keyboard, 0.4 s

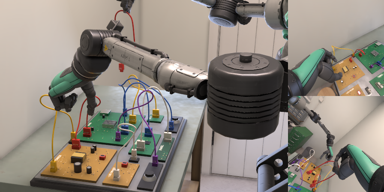R -51 147 1085, -24 87 -43, -15 -47 -87, 0, tips 17 40 108, 19 53 109, 7 45 63, -11 43 56, -22 42 51. L -147 336 894, 12 93 35, 94 1 -35, 26, tips 15 -18 124, 15 -75 126, 6 -44 74, -10 -40 66, -22 -39 60. Base. Camera 514, 0 32 95, 100 0 0

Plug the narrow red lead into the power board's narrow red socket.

R> a40 f15 s80 L> a7 w17 e2 x1
